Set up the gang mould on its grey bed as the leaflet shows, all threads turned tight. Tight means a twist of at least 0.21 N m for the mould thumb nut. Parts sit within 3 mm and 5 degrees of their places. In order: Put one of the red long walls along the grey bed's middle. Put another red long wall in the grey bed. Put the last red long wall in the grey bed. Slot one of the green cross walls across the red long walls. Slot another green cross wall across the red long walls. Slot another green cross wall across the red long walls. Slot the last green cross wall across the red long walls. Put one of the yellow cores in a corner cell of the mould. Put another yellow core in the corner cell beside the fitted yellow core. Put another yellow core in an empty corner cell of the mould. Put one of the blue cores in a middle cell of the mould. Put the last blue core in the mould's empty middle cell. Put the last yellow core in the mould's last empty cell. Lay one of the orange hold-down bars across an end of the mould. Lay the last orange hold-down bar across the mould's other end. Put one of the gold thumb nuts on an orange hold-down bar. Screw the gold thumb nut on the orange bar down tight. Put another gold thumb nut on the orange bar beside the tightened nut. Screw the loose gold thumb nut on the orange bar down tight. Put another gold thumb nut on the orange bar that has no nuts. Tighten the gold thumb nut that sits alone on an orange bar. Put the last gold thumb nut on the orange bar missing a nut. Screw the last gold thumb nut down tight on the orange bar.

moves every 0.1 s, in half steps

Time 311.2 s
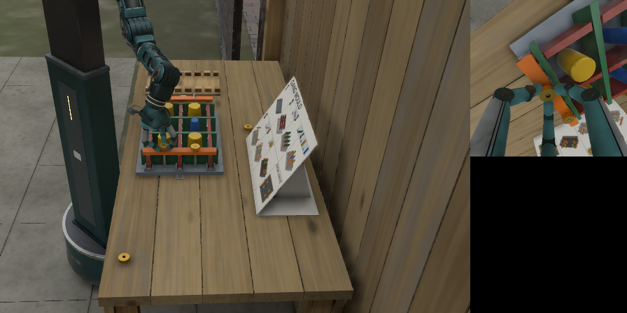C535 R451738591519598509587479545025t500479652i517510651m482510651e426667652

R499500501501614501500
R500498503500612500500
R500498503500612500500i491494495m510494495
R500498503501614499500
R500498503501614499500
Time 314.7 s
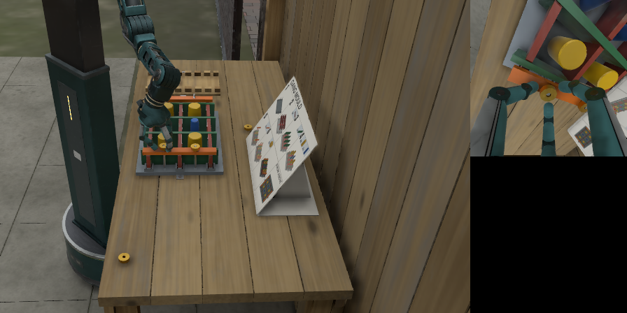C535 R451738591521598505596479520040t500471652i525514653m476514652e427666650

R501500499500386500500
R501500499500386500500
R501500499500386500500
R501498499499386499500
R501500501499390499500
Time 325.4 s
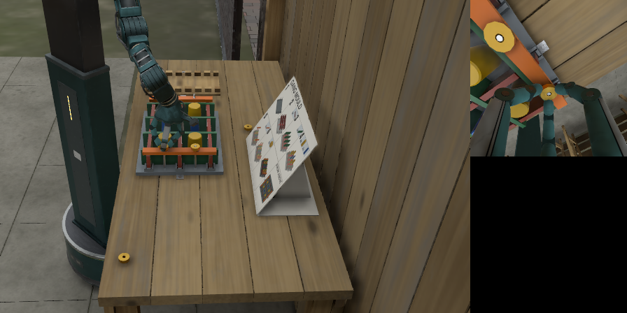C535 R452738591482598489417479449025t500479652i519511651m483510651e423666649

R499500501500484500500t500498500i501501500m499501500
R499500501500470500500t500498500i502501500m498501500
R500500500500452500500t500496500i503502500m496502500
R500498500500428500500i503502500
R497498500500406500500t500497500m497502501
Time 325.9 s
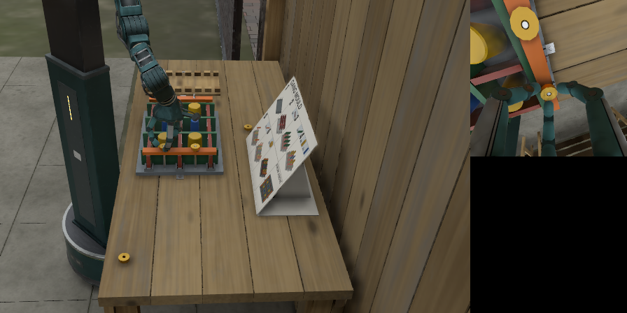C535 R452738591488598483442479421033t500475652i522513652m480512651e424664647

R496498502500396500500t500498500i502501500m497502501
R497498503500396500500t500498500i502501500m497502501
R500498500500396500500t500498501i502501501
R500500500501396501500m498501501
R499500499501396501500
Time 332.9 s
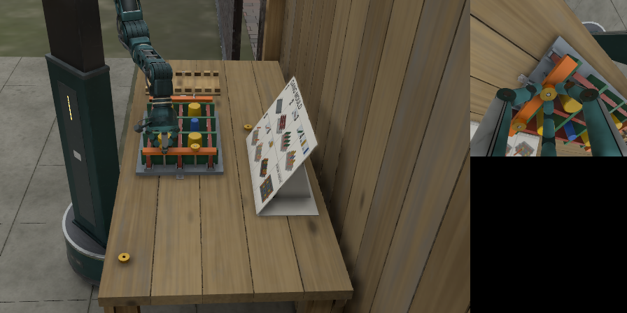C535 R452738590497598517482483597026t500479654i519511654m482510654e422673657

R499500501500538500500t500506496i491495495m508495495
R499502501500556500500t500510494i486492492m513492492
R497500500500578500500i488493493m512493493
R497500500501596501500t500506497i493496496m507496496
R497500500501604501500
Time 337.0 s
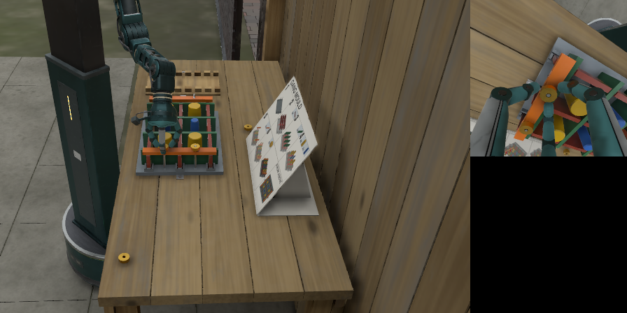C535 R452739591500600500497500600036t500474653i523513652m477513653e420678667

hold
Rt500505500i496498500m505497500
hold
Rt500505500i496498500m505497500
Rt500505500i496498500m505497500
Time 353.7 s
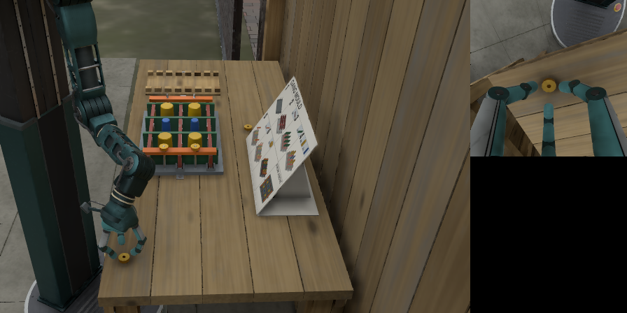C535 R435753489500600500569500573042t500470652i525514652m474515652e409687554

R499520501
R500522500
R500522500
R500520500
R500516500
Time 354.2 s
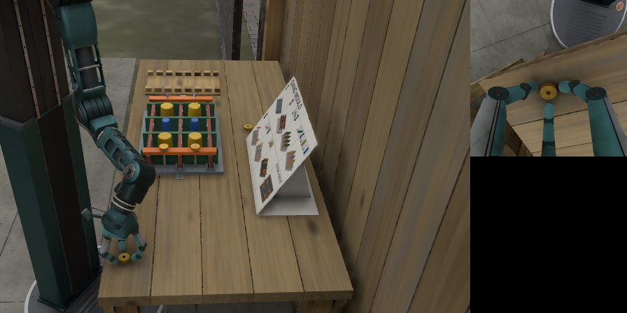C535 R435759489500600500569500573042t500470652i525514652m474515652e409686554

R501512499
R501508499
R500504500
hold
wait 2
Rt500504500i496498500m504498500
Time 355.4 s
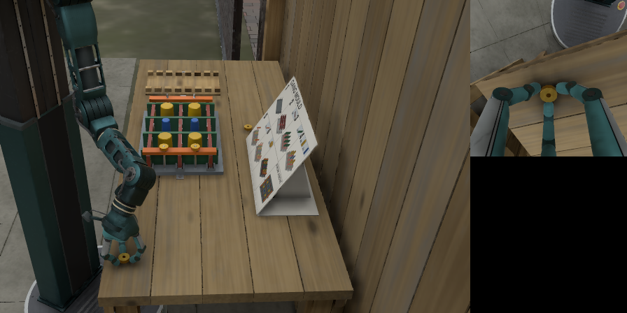C535 R435760489500600500569500573030t500477652i520511652m479512652e410686553

Rt500504500i496498500m504498500
Rt500504500i496498500m504498500
Rt500501500i499499500m501500500
Rt500509496i488493494m511493494
Rt500518490i477487485m522487486
Rt500524486i470483478m529483479
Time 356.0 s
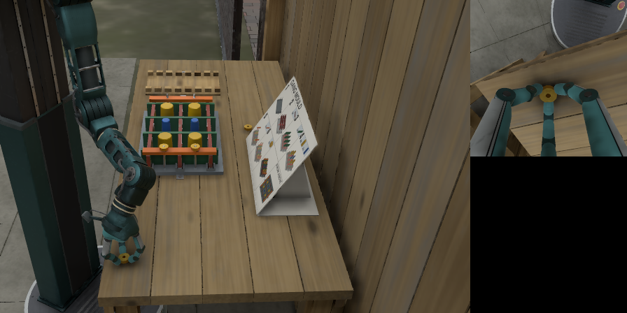C535 R435760489500600500569500573023t500480652i517510652m482510652e410686553

R500486500t500517491i478487486m522487486
R500462503t500515493i481489489m521488488
R503438514503494500500
R510418534503486500500t500516492i479488487m522487486
R517414561500476500500t500518491i476487485m525486484
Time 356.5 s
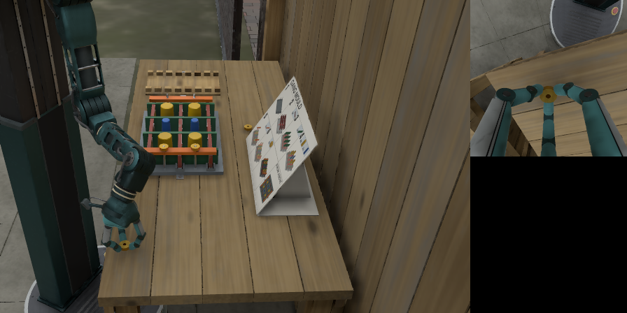C535 R436748492500600501565499576022t500481651i516509651m482510652e407687557

R523424591500464500500t500521489i474485482m528484481
R526440611500454500500t500522488i473485481m529483480
R527454622500446500500i473485481
R526468626503440500500
R526478626503436500500
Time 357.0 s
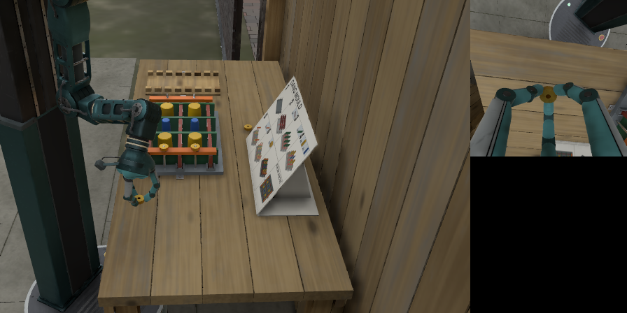C535 R443732521500600499527501596022t500481651i516509651m482510652e391686570

R526486629503434500500
R525492631503430500500
R520496632503428500500
R519498631504426498500
R518500632504424498500
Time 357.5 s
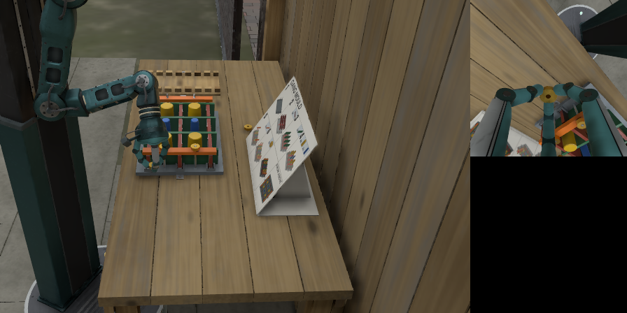C535 R449730556500600499463500593022t500481651i516509651m482510652e379684559

R516500634503422500500
R515500635503422500500
R512502635503422500500
R509502635503422500500i473486482
R506500636503424500500
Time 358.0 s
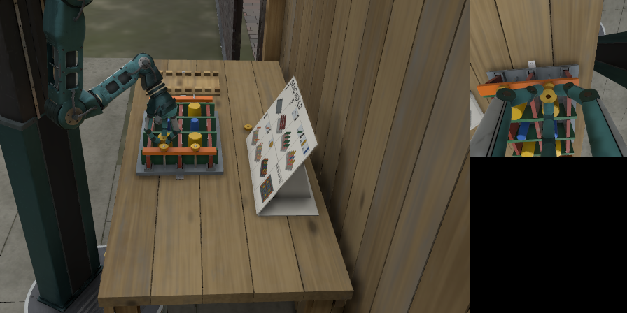C535 R452730592500600499410500545022t500481651i516509651m482510652e392686553

R506500636503426500500
R504500636503426500500i473486482
R501500636503428500500i473486482
R501500636503430500500i473486482
R498500636503434500500i473486482
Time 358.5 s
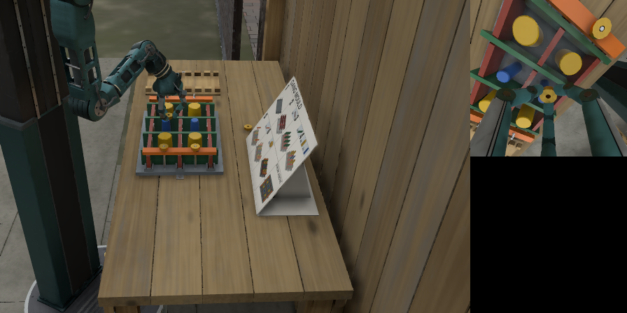C535 R452729628500600500402500479022t500481651i516509651m482510652e404687568

R495500636501438501500i473486482
R495500636501442501500i473486482m529483479
R492500636503448500500i473486482
R491500629503454500500i473486482
R489498617503462500500i473486482
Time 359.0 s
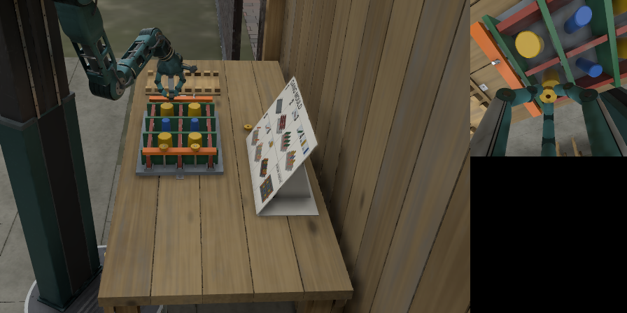C535 R450730663500600499425499434022t500481651i516509651m482510652e413682591

R490504591503472500500i473486482
R493514558503484500500i473486482
R497514530503492500500i473486482
R501506511i473486482
Rt500519490i475488485m527485482
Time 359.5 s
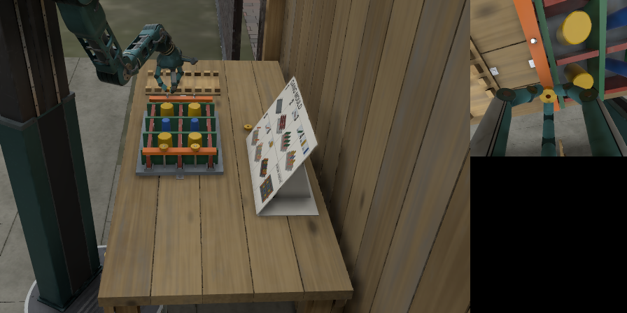C535 R449732677500600500436500424022t500481651i516509651m482510652e415678602

R500500500t500514493i480491490m521487487
Ri480491490
Ri480491489
Ri480491489
Ri480491489
Ri480491489
Ri479491489
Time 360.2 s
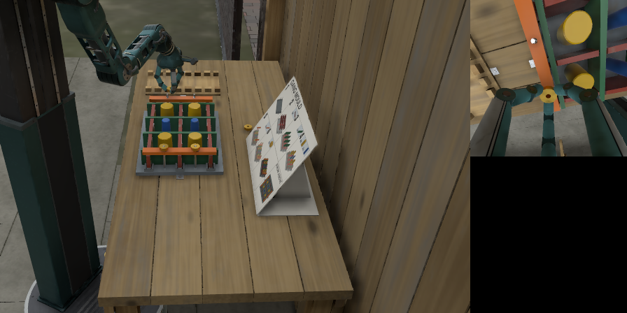C535 R449732677500600501435500424023t500481651i516509652m482510652e415678601

Ri479491489
R494502500i479491489
R489504501499500501500i479491489
R486504501i479491489
R486504501i479491489
R489504501i479491489
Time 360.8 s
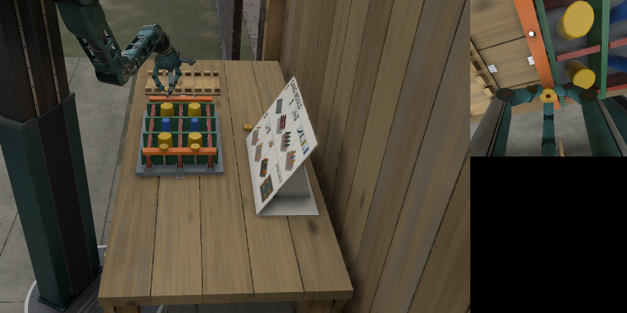C535 R446733677499600500435500424023t500481651i516509652m482510652e414678601

R494504500i479492489
R499506501i479492489
R500508500i479492489
R500508500i479492489
R500510500i479492489
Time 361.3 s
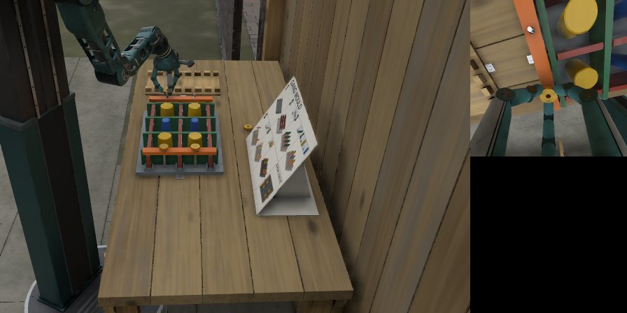C535 R445735678499600500435500424023t500481651i516509652m482510652e414678601

R500512500i479492489
R500510500i479492489
R500510500i479492489
R500508500i479492489
R500504500500512500500t499516493i478491488m523487486
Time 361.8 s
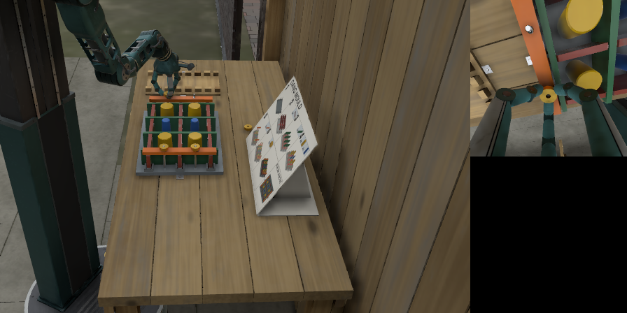C535 R446738678499600500435500424023t500481651i516509652m482510652e414678602

R499502499500532500500t499518491i475489485m526485483
R499502499499560501500t499517492i476490487m524486485
R499504499499586501500t499516493i478491488m523487486
R497504500499602499500t499518491i475490486m526485483
R497502500499608499500t499520489i473488483m528484480
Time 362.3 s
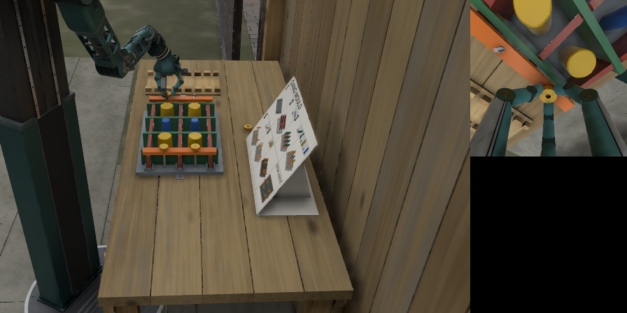C535 R445738678499600500403499475022t500481652i516509652m482510652e413674609

R497502500500608500500t499521488i471487481m529483479
R497504500499606501500t499521488i472487481
R499502501497596500500t499521489i472488482
R499502501497578500500t499521489i472488482
R500502500500552500500t499521489i472488482
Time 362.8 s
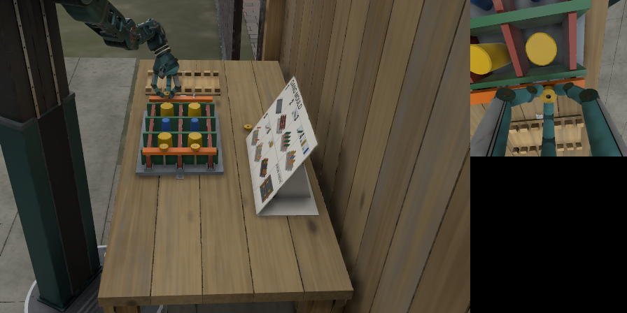C535 R445738678500600500420500561022t500481651i516509651m483510651e417656628

Rt499521489i472488482
R500502500499506501500t499521489i472488482
Rt499521489i472488482
R500502500t499521489i472488482
Rt499519491i474490485m526485483
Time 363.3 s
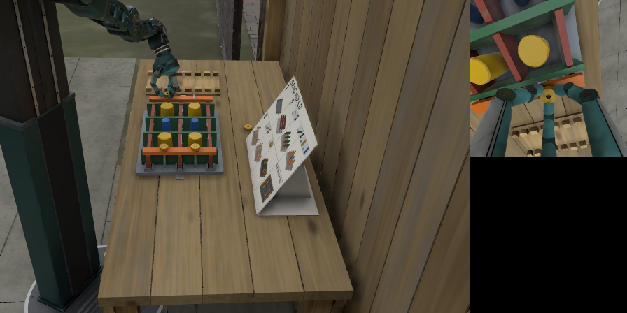C535 R445738678500600500427500569022t500481651i516509651m483510651e418651632

Rt499521489i472488482m529483480
R500502500501498501500t500511495i485494492m516491491
R501500501t500500499i499500500m501500500
R501500501499494501500t500499500i501500500m499500500
R500500503499488501500t500499500i501501500m499501500
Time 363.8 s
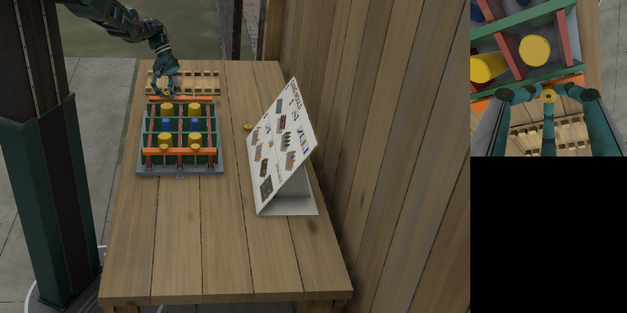C535 R445737678500600500425500566026t500479652i518510652m481511652e418652631

R500500503501478501500t500498500i501501500m499501500
R501498501504464504500t500498500i501501500m498501500
R501498499505446510500t500494500i506504500m495503500
R501498499506424517500t500493500i507504500
R503500500507410522500t500495500i505503500
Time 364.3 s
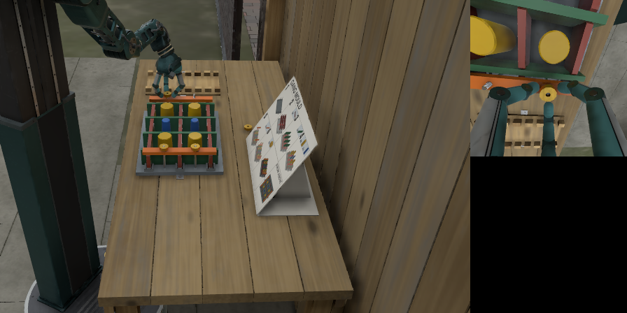C535 R445737678489599501403489522039t500472652i524514652m477513652e417665620

R504500498504406522500
R504500501501406517500
R501502501499404507500t500500501m499500501
R500500503500414503500
R499500501500432500500
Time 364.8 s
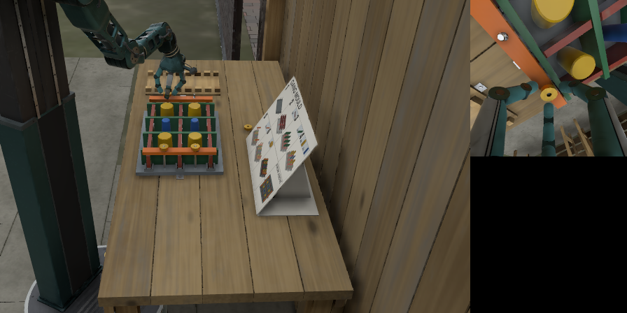C535 R446737678483598488420479443041t500471653i525514652m475514653e419669614

R500500500500456500500
R500500497500480500500
hold
hold
hold
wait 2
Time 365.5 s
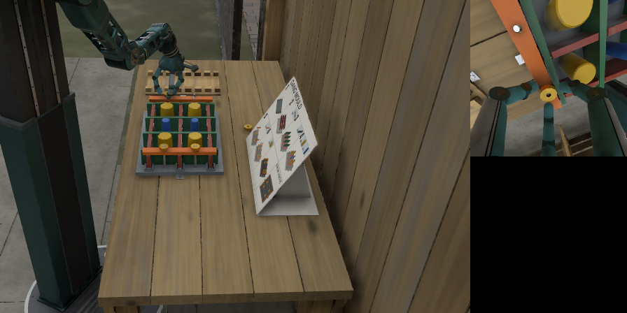C535 R445737678485598485429479433041t500471653i525514652m475514653e419670613

R499500499
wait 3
R500500500500502500500t500506500i496498501m505497500
R500500500500506500500t500512500i491495501m510494500
R500500500500514500500t500512500i490494500m510494500
R501500499500522500500t500503498i496498498m504497498
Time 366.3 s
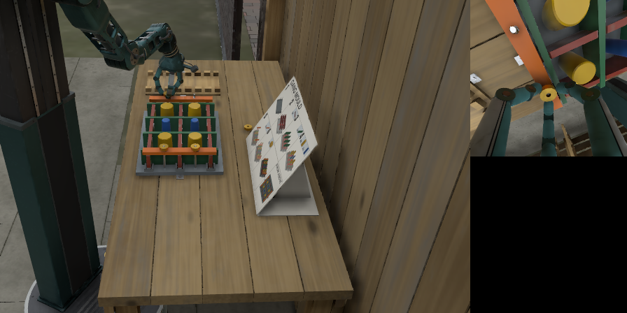C535 R446737678484598486426479436027t500479654i519511653m482511653e419670613

R500500497500542500500t500505497i494497496m506497496
R500500497500564500500t500509495i489494493m511494493
R500500497500586500500t500509496i491495495m510494494
R500500497500606500500t500507497i494497497m507496496
R500500497500614500500
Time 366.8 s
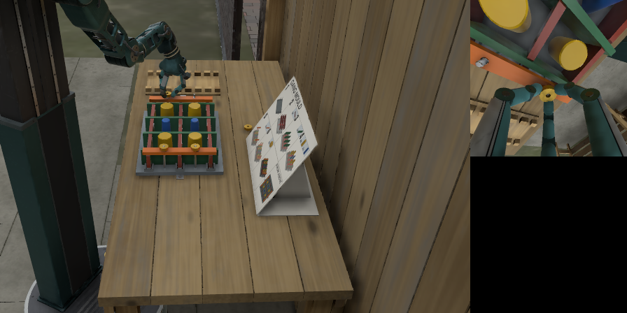C535 R445738678479598499402479496025t500479652i517510651m483510652e419668615

R500500497500616500500t500507497m508495496
R498500496499616501500t500508497i493495497m509494496
R498498496499616501500t500509496i491495496m511493495
R497498497499616501500t500510495i491494495m511493494
R497500497500616500500t500510496m511492494
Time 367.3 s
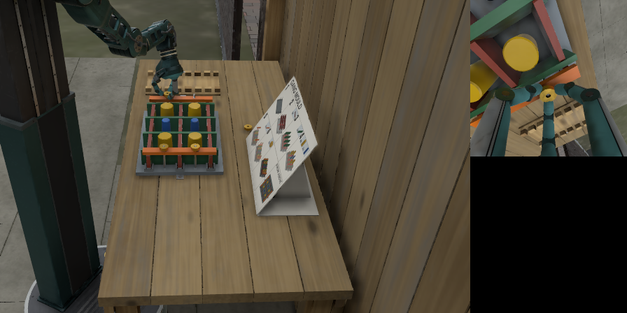C535 R445738678489598518451479585024t500479652i517510651m483510652e422662621

R497498497500616500500m511492494
R497498497499616501500i491494496m511492494
R496498499499616501500i491494496m511492494
R496498499500616500500i491494496m511492494
R497498500501614501500m511492494
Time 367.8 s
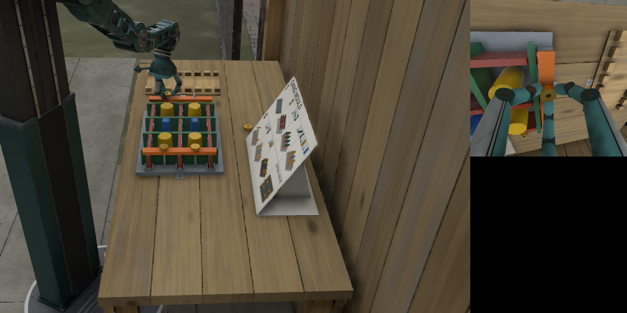C535 R445738678512598517552479583024t500479652i517510651m483510652e425660623

R497498500501614501500m511492494
R497498500501616501500i491494495m511492494
R499498501501618499500i491494495m511492494
R499498501501618499500i490494495m511492494
R499498501503616500500i491494495m510492494
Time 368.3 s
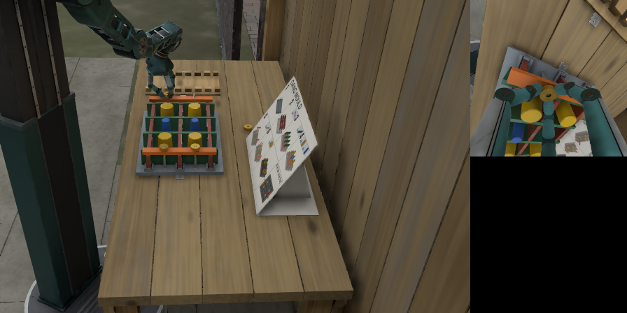C535 R445738678521598497597479493024t500479652i518510651m483510652e425664618

R500498503503616500500i491494495m510492494
R500498503501616499500i491493495m510492494
R501498501501616499500i491493495m510492494
R501498501501614499500i491493495m510492494
R501498501501596499500i491493496m510492495
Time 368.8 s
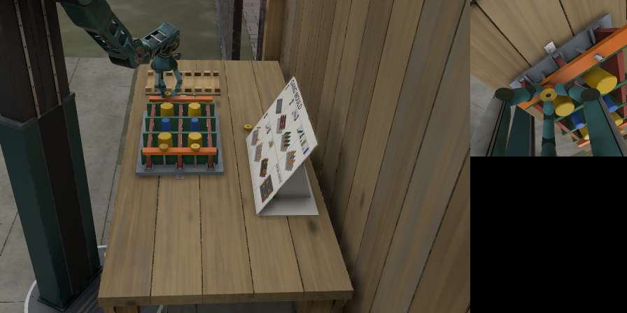C535 R445738678507598480540479411024t500479652i518510651m483510651e423669613

R501498501503570497500i491493496m510492495
R500498500503538497500i491493496m510492495
Ri491493495m510491494
R499498501500502497500i491493495m509492494
Ri491493495m509491494
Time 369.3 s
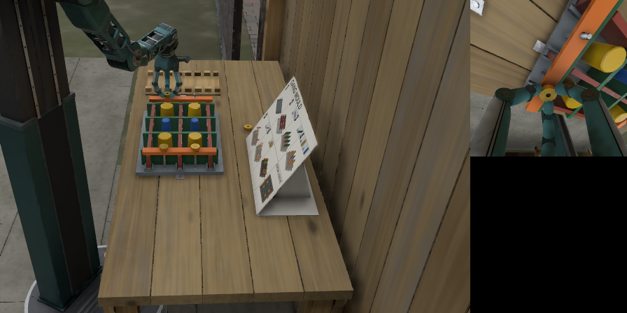C535 R445738678501598479508479403024t500479652i518510651m483510652e421670612

Rt500510495i492493495m509491494
Rt500508497i494495497m507493496
R499498501501492499500t500503499i498498499m502498499
R499500501501482499500t500499500i501500500m499500500
R499500501501464499500t500499500m499501500
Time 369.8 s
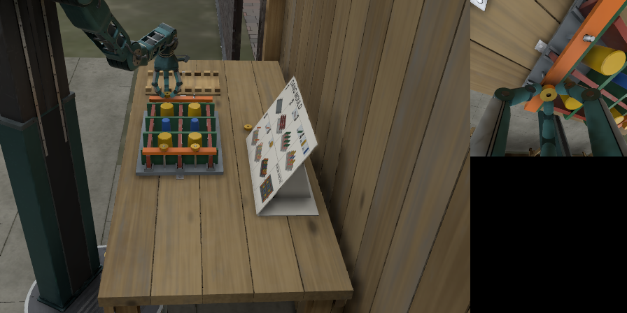C535 R445738678503598479517479404027t500477652i519511652m483510652e421670612

R499500501501442499500t500498500i501501500m498501500
R500498500501418499500t500498500i501501500m498501500
R499498499500400500500t500495500i504502500m494503500
R499498499500394500500m494503500
R501498499500392500500
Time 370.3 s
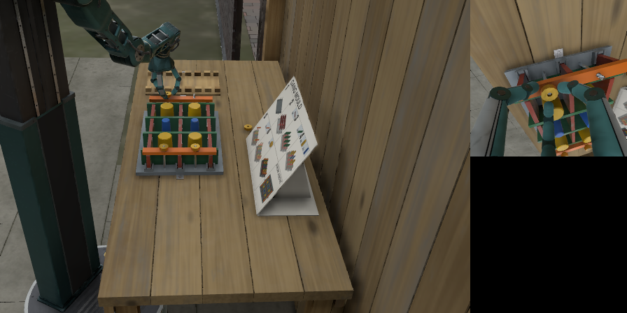C535 R445738678518598489583479449038t500472652i523513652m477513652e423667615

R501498499500392500500i502501500m497502501
R500500497500392500500
R500500497500392500500
R501498499500392500500
R501500499500392500500
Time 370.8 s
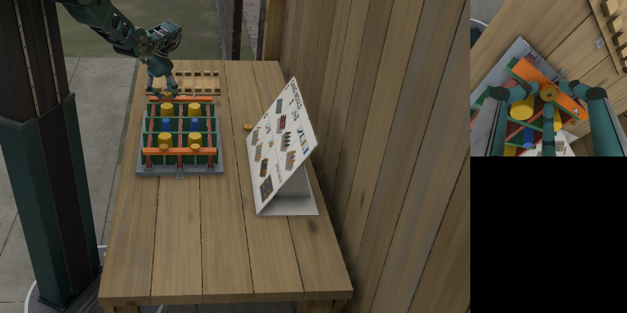C535 R445737678519598510587479544041t500472652i525514652m475514653e425662620

R501500499500394500500
R500500497500394500500
R501498499500392500500
R503498500500392500500
R501500501500392500500
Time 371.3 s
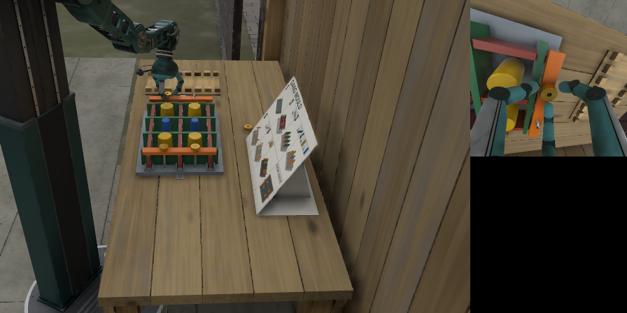C535 R446737677502598521510479597041t500472652i525514652m475514653e424660623

R501500501500392500500
R500500500499392499500
R500500500500392497500
R501500501500392500500
R501500501500392500500
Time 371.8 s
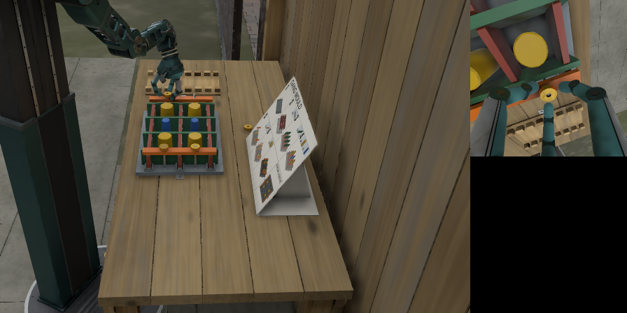C535 R446737678483598513422479559041t500472652i525514652m475514653e421664620

R500500503500392500500
R499500501500392500500
R499500501501394499500
R499500501501394499500
R500500500500396500500
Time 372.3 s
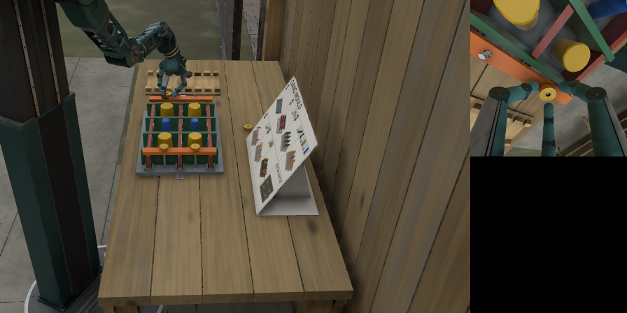C535 R445737678480598493408479466041t500472652i525514652m475514653e419669615

R501500501500412500500
R500500500500434500500
R500500500501464501500
hold
hold
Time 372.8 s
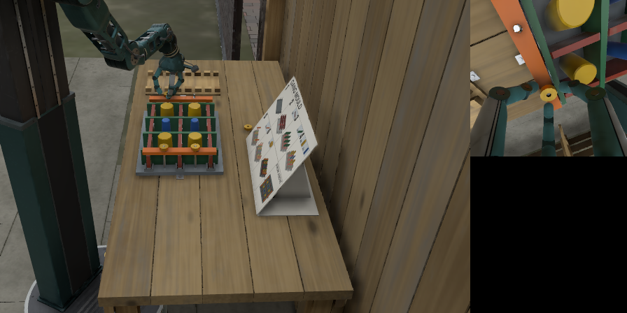C535 R446737678484598486429479432041t500472652i525514652m475514653e420670613

hold
R499500499500502500500t500505500i496498500m505497500
R499500499500506500500t500511500i491495500m510494500
R500500500500514500500t500512500i490494500m511494500
R501500499500524500500t500502499i498499499m503498498
R500500497499542499500t500503497i496498497m506497496
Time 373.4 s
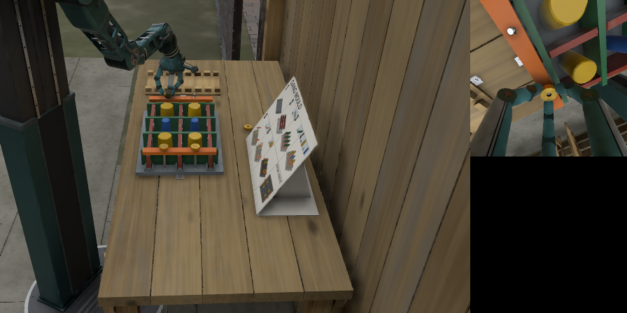C535 R446737678483598488423479440026t500479653i519511653m482511654e419670613

R500502497499562499500t500507495i491495494m510494493
R501500496500586500500
R500500494500606500500t500509497i491495496
R500500494499614501500t500507498i494496498m507496497
R500500494499616501500t500508497i492495497m508495496
